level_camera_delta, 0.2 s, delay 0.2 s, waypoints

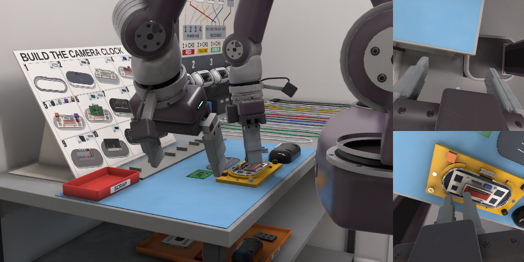R 119 261 999, 12 99 -6, -7 7 100, 17. L -15 190 708, 22 87 45, 89 1 -45, 94. Base. Camera 1089, 0 20 98, 100 0 0

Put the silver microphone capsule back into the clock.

R490500460498411513500 L500500500500500500500 B500501500
